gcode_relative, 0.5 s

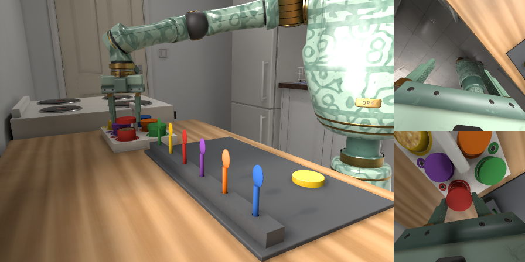R 473 -582 86, 1 0 -100, -58 81 0, 57. L 469 278 187, 0 0 -100, 0 -100 0, 110. Base. Camera 1025 1 234, -82 -52 -24, -53 85 -2

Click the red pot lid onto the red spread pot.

T1 G91 G1 X0.2 Y-1.0 Z-23.3 A0.0 B0.0 C0.0 S46.9
